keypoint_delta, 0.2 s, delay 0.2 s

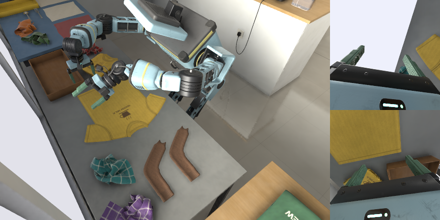R -463 818 949, -1 100 1, -80 0 -61, 110. L -353 700 654, -78 43 -45, 37 90 20, 110. Base. Camera 954, 0 76 65, 100 0 0

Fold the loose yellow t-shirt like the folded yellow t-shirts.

R500500500 L500514471596539509539589464 B500500500
